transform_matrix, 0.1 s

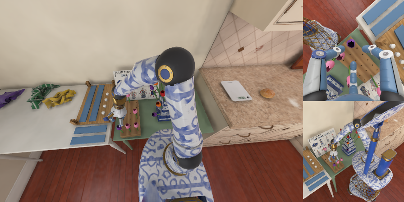R 296 342 243, -18 25 -95, 92 38 -8, 50, tips 0 -33 146, 29 16 146, -29 17 146. Base. Camera 11 146 866, 57 -4 -82, -7 -100 0
matrix: -0.343 0.922 -0.179 0.296 0.892 0.379 0.246 0.342 0.295 -0.075 -0.953 0.243; gripper: 0.050; thumb: 0.000 -0.033 0.146; index: 0.029 0.016 0.146; middle: -0.029 0.017 0.146
base: 0.000 0.000 0.000

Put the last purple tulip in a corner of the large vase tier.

matrix: -0.342 0.922 -0.179 0.290 0.891 0.379 0.249 0.345 0.297 -0.075 -0.952 0.237; index: 0.028 0.016 0.146
